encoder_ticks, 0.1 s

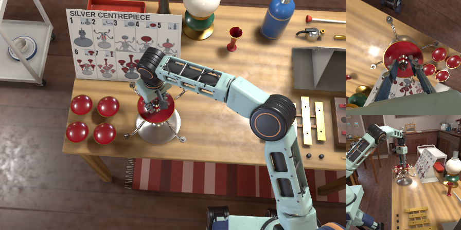R joints -18 49 48 71 -35 75 -155, 455 415 209, -1 -1 -100, -64 77 0, 37. Torso joints 340. Base. Camera -19 340 1381, 35 1 -94, 5 -100 1
1845,2606,2599,2857,1648,2907,289,37,340,0,0,2048

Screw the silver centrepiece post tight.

1857,2619,2632,2855,1619,2920,119,37,340,0,0,2048
